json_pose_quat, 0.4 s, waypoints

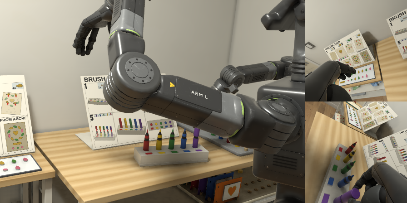R 402 -166 136, 3 2 -100, 77 63 3, 5, tips 15 33 124, 16 60 125, 7 45 63, -10 43 56, -22 42 51. L 498 282 417, 0 0 -100, -100 0 0, 96, tips 15 12 123, 21 -106 124, 4 -106 125, -13 -107 122, -28 -104 102. Base. Camera -176 999 543, 55 -80 -25, -81 -58 8
{"right": {"position": [0.402, -0.166, 0.136], "rotation": [0.009, 0.429, 0.903, 0.015], "gripper": 0.005, "thumb": [0.015, 0.033, 0.124], "index": [0.016, 0.060, 0.125], "middle": [0.007, 0.045, 0.063], "ring": [-0.010, 0.043, 0.056], "little": [-0.022, 0.042, 0.051]}, "left": {"position": [0.498, 0.282, 0.417], "rotation": [0.000, 0.707, -0.707, -0.001], "gripper": 0.096, "thumb": [0.015, 0.012, 0.123], "index": [0.021, -0.106, 0.124], "middle": [0.004, -0.106, 0.125], "ring": [-0.013, -0.107, 0.122], "little": [-0.028, -0.104, 0.102]}, "base": [0.000, 0.000, 0.000]}

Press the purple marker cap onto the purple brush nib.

{"right": {"position": [0.401, -0.166, 0.125], "rotation": [0.008, 0.431, 0.902, 0.015], "gripper": 0.000, "thumb": [0.017, 0.051, 0.117], "index": [0.019, 0.042, 0.118], "ring": [-0.011, 0.044, 0.055]}, "left": {"position": [0.498, 0.282, 0.418]}}
